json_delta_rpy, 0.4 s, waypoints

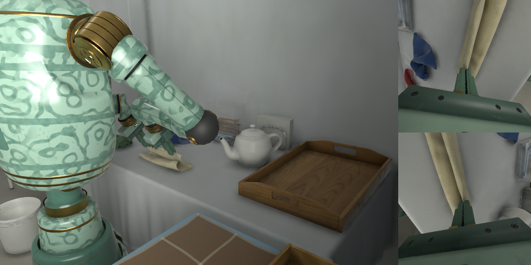R 380 -64 69, 48 0 -88, 88 -1 48, 2. L 381 90 66, 49 -1 -87, -87 0 -49, 1. Base. Camera -334 -904 495, 68 66 -31, 68 -73 -5

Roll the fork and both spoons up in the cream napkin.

{"right": {"position": {"x": -18.0, "y": -0.7, "z": -9.8}, "rotation": {"roll": -0.1, "pitch": -2.2, "yaw": 0.0}, "grip": 0.00}, "left": {"position": {"x": -18.2, "y": 0.6, "z": -10.5}, "rotation": {"roll": 0.3, "pitch": -2.5, "yaw": 0.0}, "grip": 0.00}, "base": {"forward": 0.2, "left": 0.0, "turn_left": 0.0}}
